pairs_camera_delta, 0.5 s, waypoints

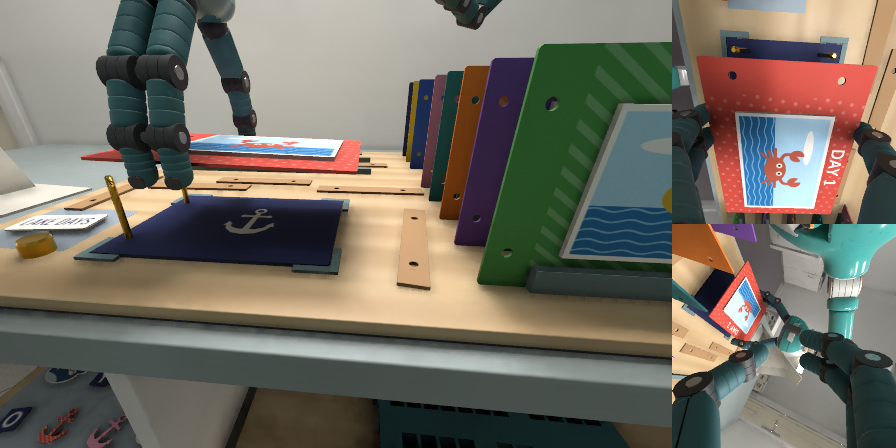R 101 -221 228, -79 50 -34, -6 -62 -78, 27, tips 0 -23 145, 12 22 147, -12 22 146. L -100 -65 228, 0 91 42, 10 -42 90, 122, tips 0 71 146, 12 -69 146, -12 -69 146. Base. Head 13 25. Camera 898, 0 -91 -42

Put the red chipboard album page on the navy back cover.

R: position x=+0 y=+0 z=+0 rotation rx=-0.1 ry=+0.0 rz=+0.0 grip=+1 thumb thumb_x=+0 thumb_y=+0 thumb_z=+0 index index_x=+0 index_y=+0 index_z=+0 middle middle_x=+0 middle_y=+0 middle_z=+0 | L: position x=-13 y=+5 z=+1 rotation rx=+0.0 ry=+0.8 rz=-1.6 grip=-15 thumb thumb_x=+0 thumb_y=-12 thumb_z=+3 index index_x=+0 index_y=+10 index_z=+2 middle middle_x=+0 middle_y=+10 middle_z=+2
